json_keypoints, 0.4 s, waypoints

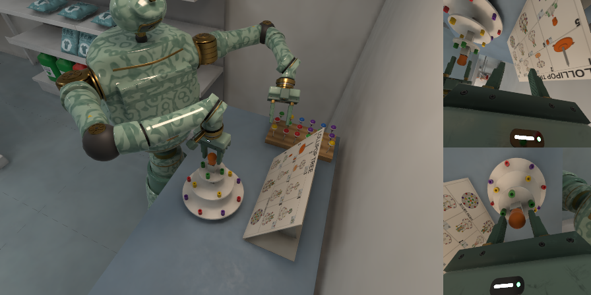R 409 31 248, -1 -1 -100, -90 -44 1, 46. L 434 317 285, 50 -54 -68, 73 69 -1, 50. Base. Camera 856 -257 892, -54 39 -74, 58 81 1
{"right": {"points": [409.7, 32.3, 367.8, 438.9, 45.1, 247.5, 379.0, 16.2, 248.2]}, "left": {"points": [374.4, 381.9, 367.0, 459.3, 341.1, 284.9, 408.6, 293.2, 285.8]}, "base": [0.0, 0.0, 0.000]}

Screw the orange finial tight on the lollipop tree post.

{"right": {"points": [408.8, 32.1, 367.7, 418.0, 63.0, 247.4, 400.7, -1.1, 248.0]}, "left": {"points": [374.2, 381.6, 367.1, 459.1, 340.8, 285.0, 408.4, 292.9, 285.9]}}
